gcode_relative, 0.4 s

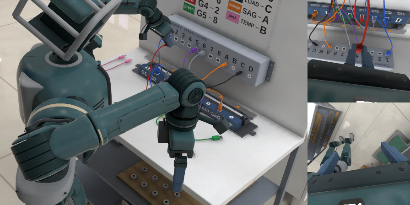R 311 -366 412, 0 0 -100, 0 -100 0, 110. L 379 517 268, 48 29 -83, -53 85 -1, 15. Base. Camera 171 -1109 1090, 9 82 -56, 100 -5 8

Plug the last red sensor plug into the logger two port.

T2 G91 G1 X0.9 Y96.9 Z10.9 A-0.2 B0.1 C7.2 S0.0
